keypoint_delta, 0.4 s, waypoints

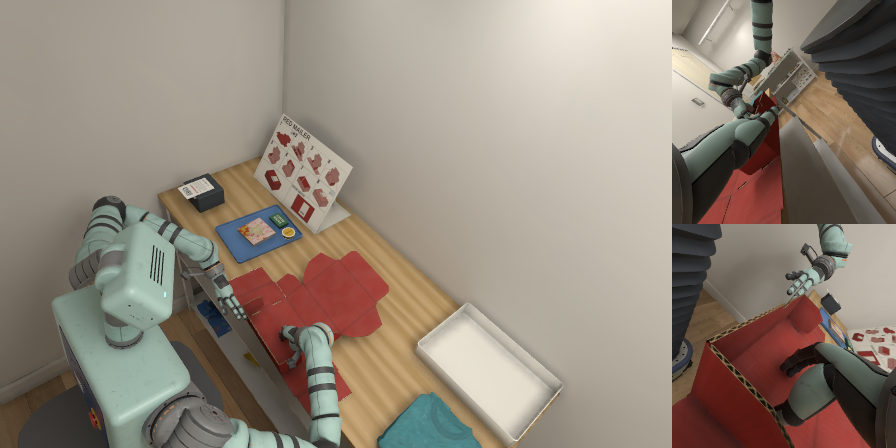R -7 1197 664, 0 100 1, -60 -1 80, 56, tips 13 6 104, 18 74 105, 2 75 105. L -211 1190 784, 16 97 -16, -69 23 69, 23, tips 46 -88 62, 23 -120 81, 7 -127 88. Base. Camera 2012, 8 70 71, 99 -11 0

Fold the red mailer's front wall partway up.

R500508501504499492496500501t499497500i500500500m502506501 L462525503522498480528483480t499500500i500500499m494494493 B500500500
